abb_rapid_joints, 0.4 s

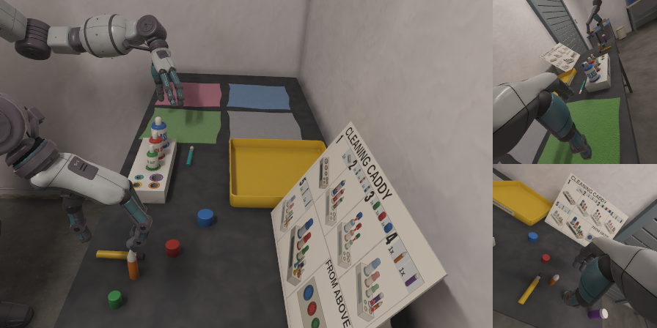R joints 37 54 -22 109 41 -70 31, 686 -386 145, 1 1 -100, 100 -1 1, 63, tips 22 16 154, 30 99 154, 6 100 155. L joints 34 43 -12 92 86 -68 -54, 684 320 96, 14 -22 -97, -48 84 -26, 119, tips 21 14 152, 30 -130 154, 6 -130 154. Torso joints 528. Base. Camera 881 -876 611, 6 84 -54, 100 -3 6
T_ROB_R: MoveAbsJ [37.3,54.5,-22.2,109.3,41.1,-70.3,31.3], vmax, fine, tool0;
T_ROB_R: g_MoveTo 62.8;
T_ROB_R: Set_thumb [21.7,16.3,153.6];
T_ROB_R: Set_index [30.0,99.4,154.5];
T_ROB_R: Set_middle [5.6,99.7,154.6];
T_ROB_L: MoveAbsJ [34.3,43.2,-12.1,92.5,86.0,-67.6,-53.8], vmax, fine, tool0;
T_ROB_L: g_MoveTo 119.0;
T_ROB_L: Set_thumb [21.5,13.5,151.9];
T_ROB_L: Set_index [29.9,-129.6,153.6];
T_ROB_L: Set_middle [5.8,-130.2,154.5];
Set_torso [527.6];
Set_base [0.0,0.0,0.0];

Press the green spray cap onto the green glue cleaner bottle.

T_ROB_R: MoveAbsJ [33.1,54.6,-21.7,104.3,40.7,-63.1,28.3], vmax, fine, tool0;
T_ROB_R: Set_thumb [21.8,15.9,153.6];
T_ROB_R: Set_index [30.0,99.7,154.3];
T_ROB_L: MoveAbsJ [34.4,43.2,-12.2,92.4,85.9,-67.6,-53.8], vmax, fine, tool0;
Set_base [0.1,0.1,0.0];
